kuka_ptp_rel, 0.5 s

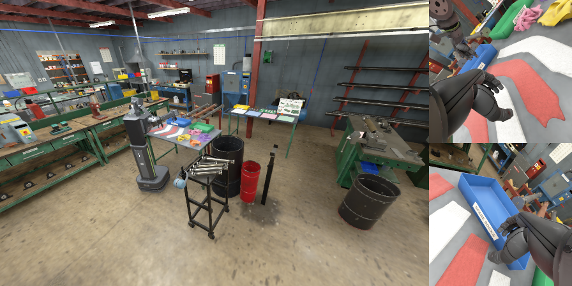R joints 112 54 -124 104 65 -48 61, 577 -256 956, 0 0 -100, 100 3 0, 44, tips 13 11 104, 18 68 105, 3 68 105, -10 68 102, -23 70 91. L joints 113 0 -117 123 52 -54 101, 347 -122 935, 0 0 -100, -75 66 1, 44, tips 13 -11 104, 18 -67 105, 3 -68 106, -10 -68 102, -23 -70 91. Torso joints 703. Base. Camera -1776 -1369 1990, 85 15 -51, 16 -99 -2

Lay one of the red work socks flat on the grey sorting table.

R: PTP_REL {A1 -13.26, A2 -2.91, A3 1.53, A4 -6.52, A5 -11.74, A6 6.34, A7 6.93}
L: PTP_REL {A1 -21.00, A2 -2.89, A3 1.42, A4 -6.63, A5 -11.55, A6 -8.74, A7 -7.92}
L: GRIP(44.1)
